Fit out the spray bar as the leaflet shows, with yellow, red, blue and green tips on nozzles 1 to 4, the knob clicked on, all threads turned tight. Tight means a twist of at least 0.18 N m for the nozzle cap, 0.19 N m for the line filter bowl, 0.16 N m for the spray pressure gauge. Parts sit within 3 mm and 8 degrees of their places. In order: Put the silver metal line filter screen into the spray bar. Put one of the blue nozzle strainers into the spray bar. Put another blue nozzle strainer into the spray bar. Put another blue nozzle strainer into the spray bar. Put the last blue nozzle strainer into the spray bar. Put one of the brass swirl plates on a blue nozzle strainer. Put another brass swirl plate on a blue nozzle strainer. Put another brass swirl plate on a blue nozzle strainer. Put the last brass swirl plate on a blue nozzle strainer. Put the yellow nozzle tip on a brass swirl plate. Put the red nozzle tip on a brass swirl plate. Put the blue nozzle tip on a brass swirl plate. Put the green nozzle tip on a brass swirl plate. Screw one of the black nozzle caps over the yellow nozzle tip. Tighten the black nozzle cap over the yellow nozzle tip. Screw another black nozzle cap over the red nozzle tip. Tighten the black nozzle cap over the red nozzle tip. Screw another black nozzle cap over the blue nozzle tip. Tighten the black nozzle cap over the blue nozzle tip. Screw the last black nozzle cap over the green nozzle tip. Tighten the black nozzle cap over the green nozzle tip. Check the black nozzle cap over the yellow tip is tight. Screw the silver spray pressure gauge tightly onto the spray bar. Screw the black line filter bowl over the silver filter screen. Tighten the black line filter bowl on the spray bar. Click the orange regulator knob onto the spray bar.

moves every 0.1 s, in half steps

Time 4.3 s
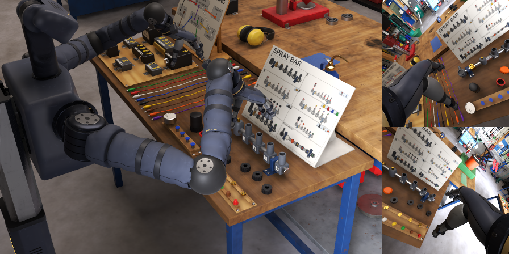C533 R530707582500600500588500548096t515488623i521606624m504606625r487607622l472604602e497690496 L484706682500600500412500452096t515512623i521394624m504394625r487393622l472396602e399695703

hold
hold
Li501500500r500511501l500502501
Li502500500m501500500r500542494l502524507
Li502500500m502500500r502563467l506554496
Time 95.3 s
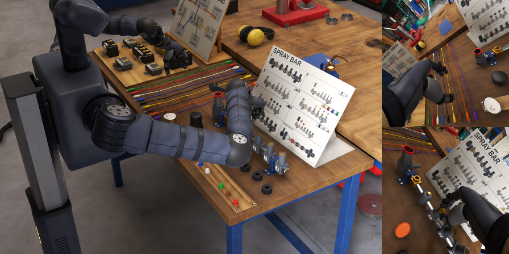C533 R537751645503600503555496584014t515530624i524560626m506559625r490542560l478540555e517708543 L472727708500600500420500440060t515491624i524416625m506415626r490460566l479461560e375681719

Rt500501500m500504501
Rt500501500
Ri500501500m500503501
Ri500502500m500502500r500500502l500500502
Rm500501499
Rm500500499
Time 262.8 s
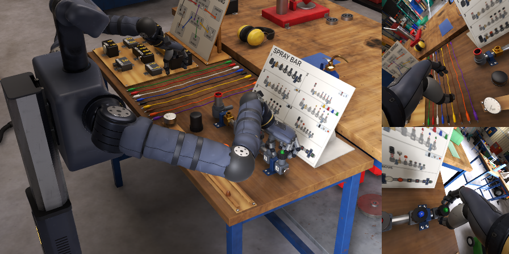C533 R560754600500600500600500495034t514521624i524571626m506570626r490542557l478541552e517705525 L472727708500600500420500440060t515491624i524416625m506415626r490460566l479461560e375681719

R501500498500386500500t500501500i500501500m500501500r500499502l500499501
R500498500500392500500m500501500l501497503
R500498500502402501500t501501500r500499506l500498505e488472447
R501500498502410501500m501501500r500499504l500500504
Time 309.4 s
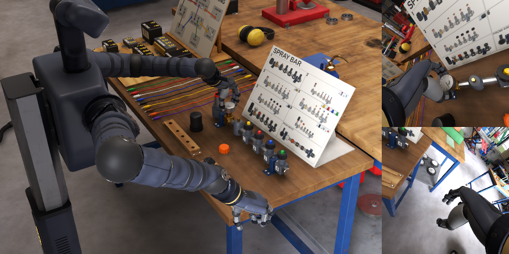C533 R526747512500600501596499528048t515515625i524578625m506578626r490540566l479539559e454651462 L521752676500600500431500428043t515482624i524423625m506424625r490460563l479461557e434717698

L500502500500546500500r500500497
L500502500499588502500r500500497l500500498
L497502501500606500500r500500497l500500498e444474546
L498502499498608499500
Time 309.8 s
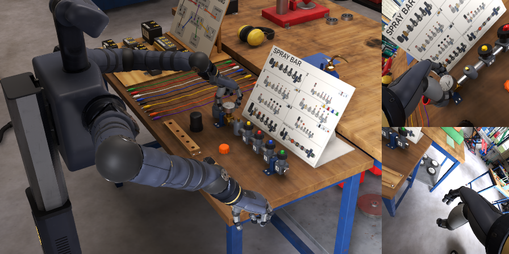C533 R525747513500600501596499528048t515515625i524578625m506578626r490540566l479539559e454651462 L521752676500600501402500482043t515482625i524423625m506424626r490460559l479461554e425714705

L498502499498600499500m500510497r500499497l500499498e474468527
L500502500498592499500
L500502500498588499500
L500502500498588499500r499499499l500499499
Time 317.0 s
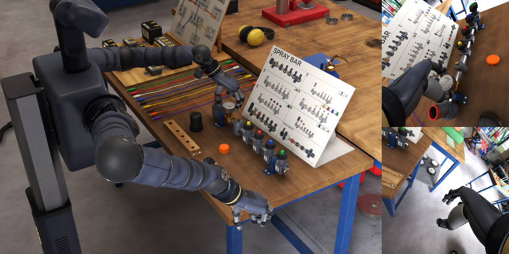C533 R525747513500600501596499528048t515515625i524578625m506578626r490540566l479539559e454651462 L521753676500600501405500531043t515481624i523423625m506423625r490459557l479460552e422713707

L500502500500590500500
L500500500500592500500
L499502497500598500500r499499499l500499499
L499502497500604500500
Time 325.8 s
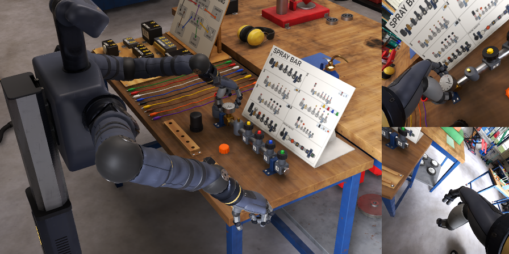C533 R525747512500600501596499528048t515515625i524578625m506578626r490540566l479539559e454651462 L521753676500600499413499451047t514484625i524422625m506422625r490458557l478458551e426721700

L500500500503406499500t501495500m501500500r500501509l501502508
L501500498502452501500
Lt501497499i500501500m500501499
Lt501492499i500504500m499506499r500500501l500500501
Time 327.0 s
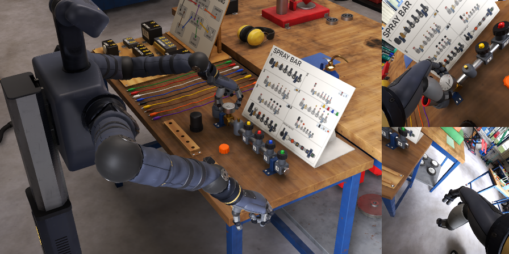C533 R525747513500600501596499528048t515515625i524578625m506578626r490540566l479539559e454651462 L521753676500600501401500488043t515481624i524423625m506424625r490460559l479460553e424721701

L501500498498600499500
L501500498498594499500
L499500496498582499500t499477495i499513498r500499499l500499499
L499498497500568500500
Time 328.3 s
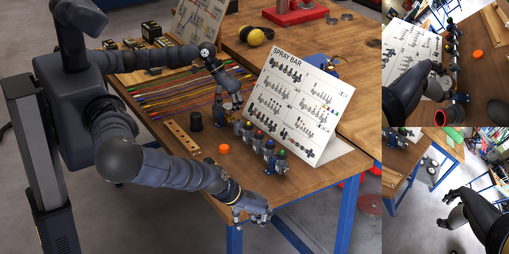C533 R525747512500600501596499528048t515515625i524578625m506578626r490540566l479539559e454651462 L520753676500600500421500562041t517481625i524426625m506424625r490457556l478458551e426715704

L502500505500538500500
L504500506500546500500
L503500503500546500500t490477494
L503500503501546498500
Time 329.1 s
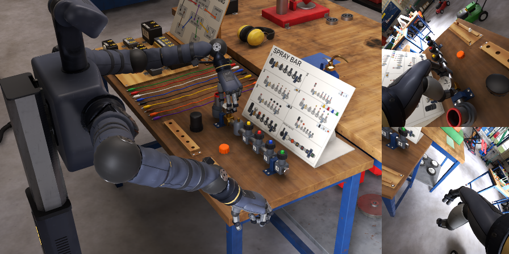C533 R525746512501600501596499528048t515515625i524578625m506578626r490540566l479539559e454651462 L519753675500600500460500592038t522479624i524428624m506424625r490457556l478458551e436712698

hold
L504502501500500500500
hold
Li500503500
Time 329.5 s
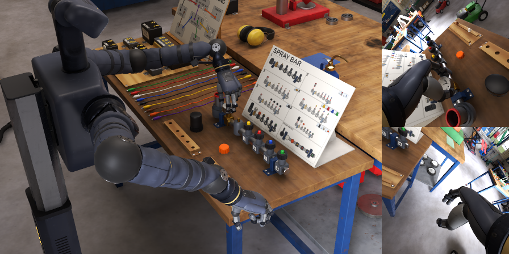C533 R525746512501600501596499528048t515515625i524578625m506578626r490540566l479539559e454651462 L519753675500600500460500592037t520479624i524430624m507424625r490457556l478458551e435713699

hold
Lt489482495m500511497
L511502504500498500500t495493499i500501500m500505499
L514500507501492498500t500501500i500499500m500499500
L514500507503488499500t499502500i500498500m500498500
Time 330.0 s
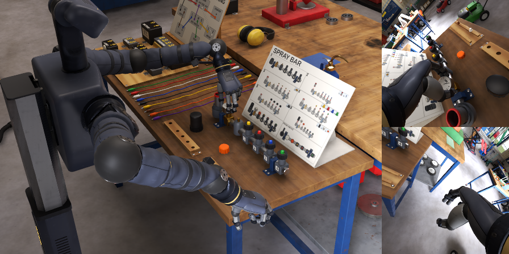C533 R525746512501600501596499528048t515515625i524578625m506578626r490540566l479539559e454651462 L519753675499600499459500591038t522480625i525429625m507424625r490457556l478458551e435713699

L511500506503486499500t498502500i499497500m500497500
Lt498502500i499498500m500496500
L501500503500496500500t495506500i499494500m500495500r500501504l500501503
L499500502t493506500i499492500m500497500
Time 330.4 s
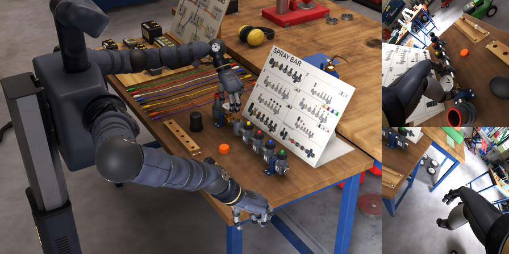C533 R526747513500600501596499528048t515515625i524578625m506578626r490540566l479539559e454651462 L521753676500600500452500588048t522485625i524424625m507420625r490457556l478458551e434713699

R500500500 Lr500502507l501502506
Lt497501500i500498500l500501503
Lr500499503l500500503
Lm499500500r500500502l500500502
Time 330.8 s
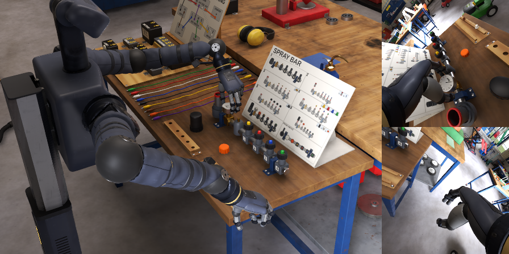C533 R526747513500600501596499528048t515515625i524578625m506578626r490540566l479539559e454651462 L521753676500600500452500588057t515490625i524417625m507418625r490459564l478460557e434713699

L498502499t500499500r500500502
hold
Lr500501501l501500501
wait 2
L500490500t500501500i500499500m500499500l500501501
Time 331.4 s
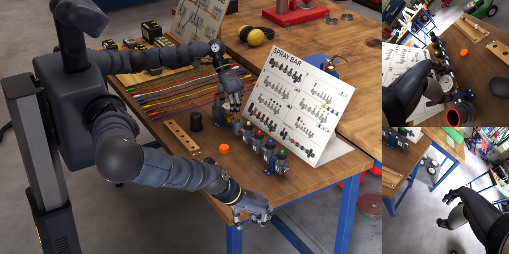C533 R526747513500600501596499528048t515515625i524578625m506578626r490540566l479539559e454651462 L521753676500600500452500588056t515489625i524418625m506418625r490460566l479460559e434713699

L500482500500498500500
L500476500500486500500
L498476499500472500500
L491480501500466500500
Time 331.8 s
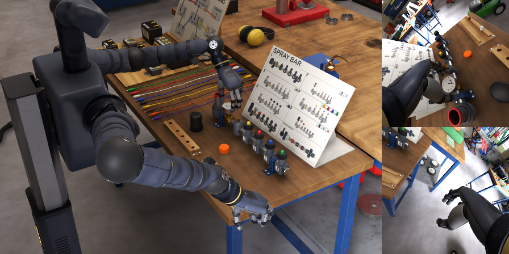C533 R526747513500600501596499528048t515515625i524578625m506578626r490540566l479539559e454651462 L521749676500600500443500582058t515490625i524417625m506417625r490460566l478461560e432712701

L483486500500466500500
L474490502500466500500
L466492501500464500500
L456494500498464499500
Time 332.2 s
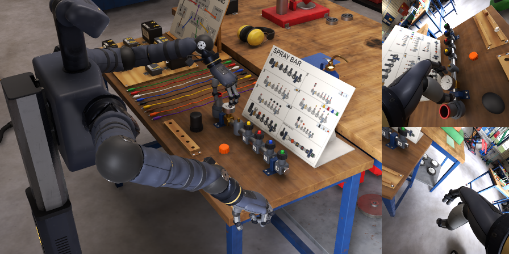C533 R526747513500600501596500528048t515515625i524578625m506578626r490540566l479539559e454651462 L516746676500600501423499564058t515490625i524417625m506417625r490460566l478461560e423713706

L449498500498466499500e435498529
L445500500500466500500
L444502502500466500500
L445508500500466500500
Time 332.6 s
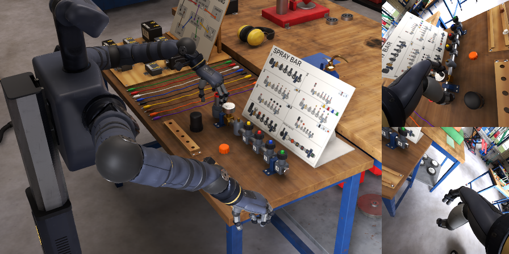C533 R525747513500600501596499528048t515515625i524578625m506578626r490540566l479539559e454651462 L504746676501600500409500542058t515490625i524417625m506417625r490460566l479461560e409713712

L447510501499466502500
L451514500499466502500
L455520501500466500500
L464526500500466500500
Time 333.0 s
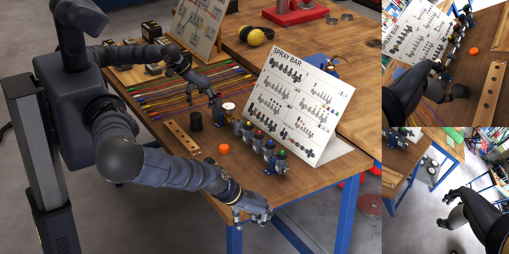C533 R526747513500600501596499528048t515515625i524578625m506578626r490540566l479539559e454651462 L493749676500600501402500518058t515490625i524417625m506417625r490460566l479461560e397713714

L475526500500464500500
L487524500500464500500
L494518500499468502500
L498510499499480502500
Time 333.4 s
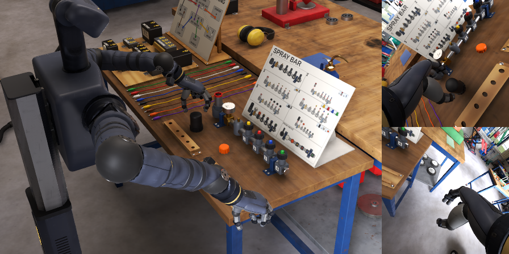C533 R525747513500600501596499528048t515515625i524578625m506578626r490540566l479539559e454651462 L490754676500600500400500492058t515490625i524417625m506417625r490460566l479461560e394716712

hold
hold
hold
hold
L500514500
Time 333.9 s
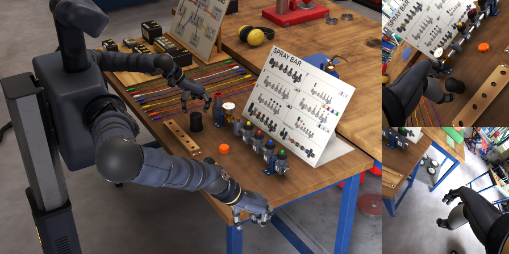C533 R526747513500600501596499528048t515515625i524578625m506578626r490540566l479539559e454651462 L490755676500600500401500489058t515490625i524417625m506417625r490460566l479461560e395717712

L500528500
L500534500
L500530500
L500518500
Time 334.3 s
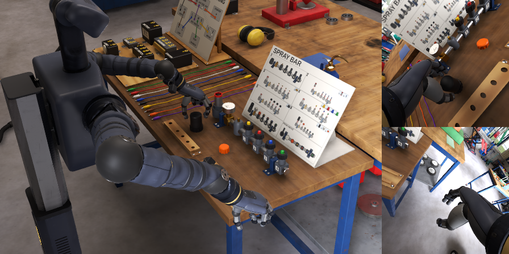C533 R526747513500600501596499528048t515515625i524578625m506578626r490540566l479539559e454651462 L490762676500600500401500489058t515490625i524417625m506417625r490460566l479461560e394719711

hold
hold
Lt500496500i500505500m500504500
Lm500505500
Lt500496500i500505500m500505500
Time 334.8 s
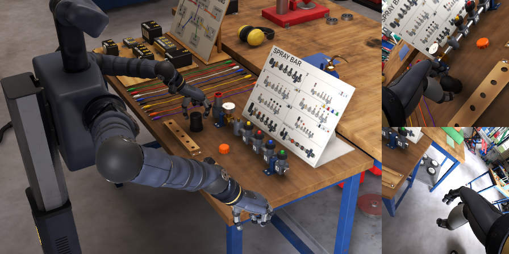C533 R526747513500600501596499528048t515515625i524578625m506578626r490540566l479539559e454651462 L490762676500600500401500489050t515486625i524421625m506421625r490460566l479461560e394720711

Lt500496500i500505500m500505500
Lt500496500i500505500m500505500
Lt500496500i500505500m500505500
Lt500495500i500504500m500505500
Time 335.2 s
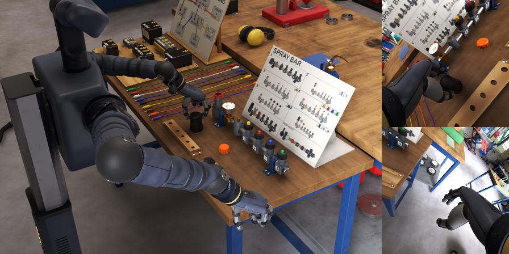C533 R526747513500600501596499528048t515515625i524578625m506578626r490540566l479539559e454651462 L490762676500600500401500489041t515483625i524427625m506427625r490460566l479461560e394720711

Lt499500500i500499500m500502500
Lt500495499i500501500l500500499
Lt500491498i500503499m500503498r500499498l501499498
Lt501487498i499506499m500505498r500500497l501500497
Lt501489498r500500497l501499497
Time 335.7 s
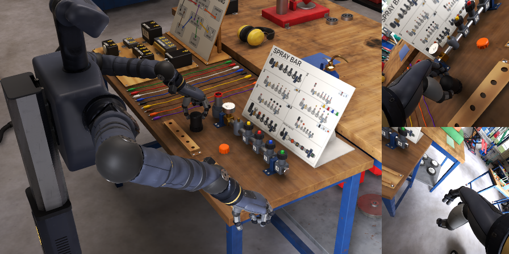C533 R526747513500600501596499528048t515515625i524578625m506578626r490540566l479539559e454651462 L490762676500600500401500489040t515481624i524427625m506427625r490460564l479461558e394720711

Lt501489498i499506499m500507498r500500497
Lr500500497l500500498
Lr500500497l500500498
L500498500500498500500
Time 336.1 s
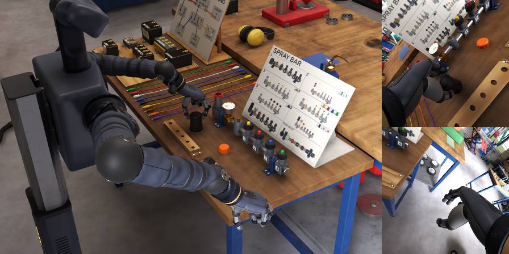C533 R526747513500600501596499528048t515515625i524578625m506578626r490540566l479539559e454651462 L490762677500600500401500489039t515481624i524427625m506427625r490460560l479460555e394720711

L500484500500484500500m500506499r500499497l500499498
L500464500501470498500
L502442501500464500500r500499498l500499498
L507428504500464500500e544488500
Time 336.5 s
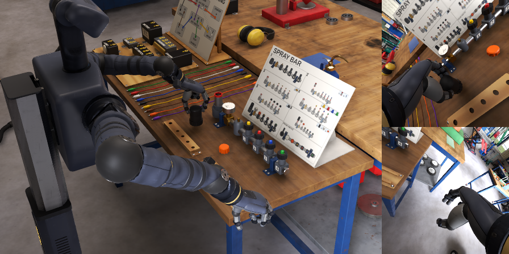C533 R525747513500600501596499528048t515515625i524578625m506578626r490540566l479539559e454651462 L490753677500600500405500468039t515481624i524427625m506427625r490459557l478459552e397720710

L514422509500464500500e555482500
L522420516500462500500r499499499l500499499
L532426524499462502500
L541434529501464503500
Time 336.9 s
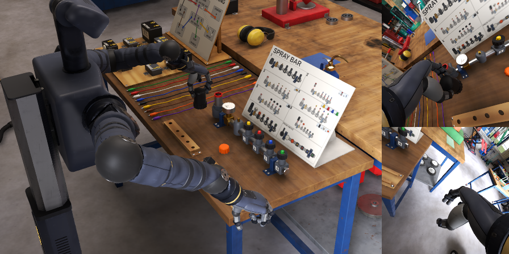C533 R525747513500600501596499528048t515515625i524578625m506578626r490540566l479539559e454651462 L494738680500600500416500446039t515481624i524427625m506427625r490458556l478458551e410716710

L551448537502464501500r500499499
L559462544500464500500
L560482546500462500500
L555496542502462501500
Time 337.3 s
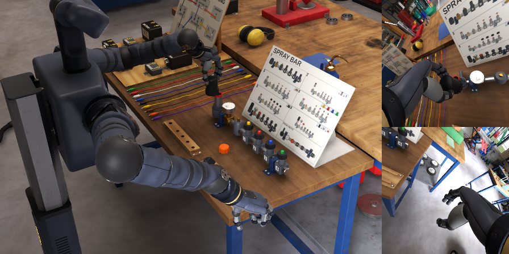C533 R526747513500600501596499528048t515515625i524578625m506578626r490540566l479539559e454651462 L508730690499600499437499422039t515481624i524427625m506427625r490457556l478458551e424713706

L538512530503464499500
L524522517501464498500
L510538508500464500500
L501550503502466501500e513518481
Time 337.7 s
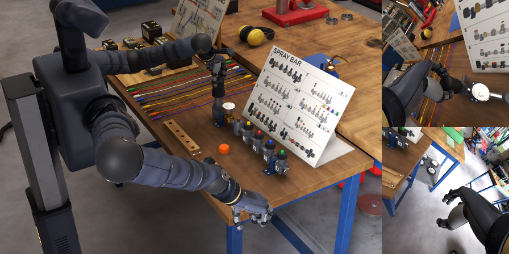C533 R526747513500600501596499528048t515515625i524578625m506578626r490540566l479539559e454651462 L512736694499600499460499408039t515481624i524427625m506427625r490457556l478458551e432714701

L498552499503478499500e502518488
L500544500
L500526500
hold
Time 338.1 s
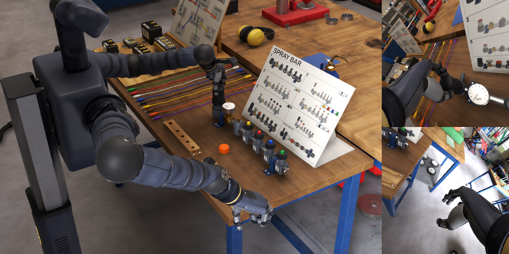C533 R526747513500600501596499528048t515515625i524578625m506578626r490540566l479539559e454651462 L512744694500600500466500406039t515481624i524427625m506427625r490457556l478458551e431717699

hold
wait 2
L500502500
L499506502
L497510501
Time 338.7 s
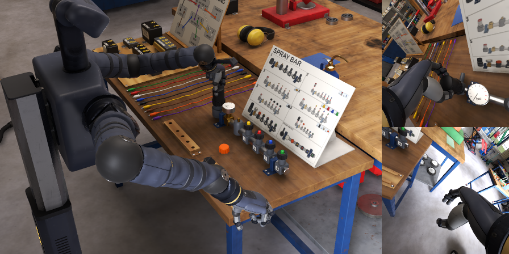C533 R526747513500600501596499528048t515515625i524578625m506578626r490540566l479539559e454651462 L512744694500600500466500406039t515481624i524427625m506427625r490457556l478458551e431718699

L498512499
L500510500
L500508500499498502500
L500506500
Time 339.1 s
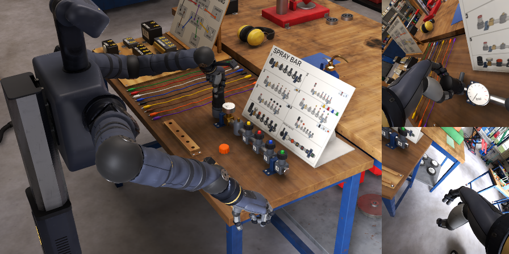C533 R526747513500600501596499528048t515515625i524578625m506578626r490540566l479539559e454651462 L512746694500600500466500406039t515481624i524427625m506427625r490457556l478458551e431719699

L500506500
L500508500
hold
L500500500
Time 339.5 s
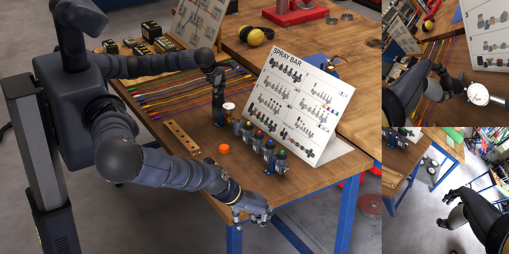C533 R525747512500600501596499528048t515515625i524578625m506578626r490540566l479539559e454651462 L512747694500600500467500406039t515481624i524427625m506427625r490457556l478458551e431719698

hold
hold
hold
hold
hold
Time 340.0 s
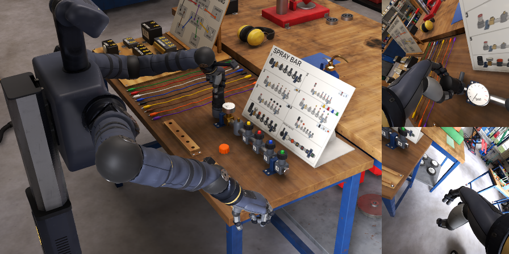C533 R525747513500600501596499528048t515515625i524578625m506578626r490540566l479539559e454651462 L512747694499600500467500406039t515481624i524427625m506427625r490457556l478458551e431719698

L498502499498546499500t500486498i500507499m500507498
L498502499498594499500t501483497i499508499m500509497
L498502499500612500500
L498502499500612500500e427476545
